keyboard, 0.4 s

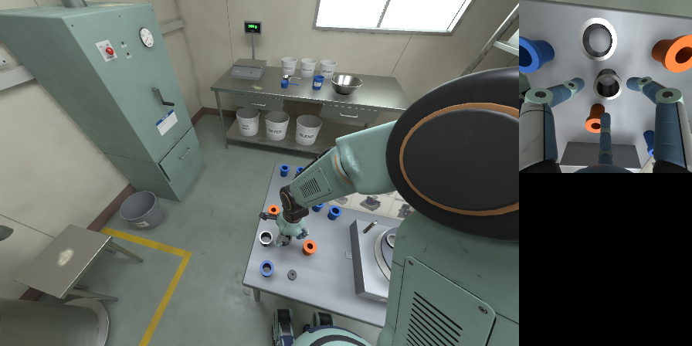R 100 630 252, 0 100 0, 63 0 77, 71, tips 0 -43 147, 38 21 147, -38 22 147. Base. Camera 706, 0 75 66, 100 0 0

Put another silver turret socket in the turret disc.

> a1 f16 w4
